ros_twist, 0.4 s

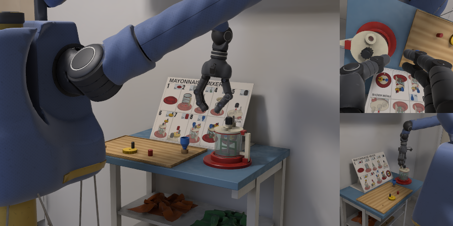R 593 -267 205, -10 8 -99, -34 93 11, 26, tips 0 -25 177, 15 24 178, -15 24 178. Camera -806 -1283 514, 74 64 -19, 66 -75 0

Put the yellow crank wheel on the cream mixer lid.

twist: {linear: {x: -0.086, y: 0.200, z: -0.070}, angular: {x: -0.02, y: -0.03, z: -0.34}}
gripper: {position: 0.026}
thumb: {thumb_x: 0.000, thumb_y: 0.000, thumb_z: 0.000}
index: {index_x: 0.000, index_y: 0.000, index_z: 0.000}
middle: {middle_x: 0.000, middle_y: 0.000, middle_z: 0.000}
